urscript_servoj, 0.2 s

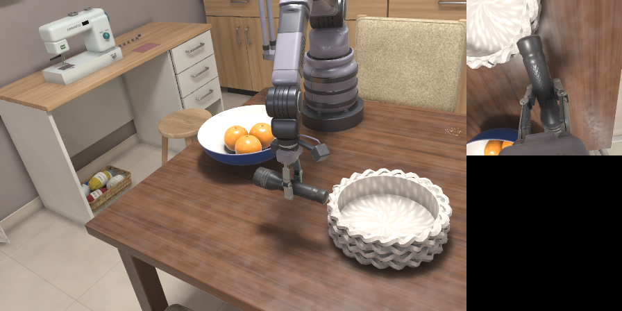R joints -17 60 72 1 48 106, 531 162 128, 0 1 -100, 100 1 0, 28. Camera 1157 557 678, -64 -56 -52, -58 80 -15
servoj([-0.2939, 1.0523, 1.2532, 0.0106, 0.8388, 1.8512])
rq_move(176)

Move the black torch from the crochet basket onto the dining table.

servoj([-0.2045, 1.1022, 1.1753, 0.0058, 0.8673, 1.7652])
rq_move(255)
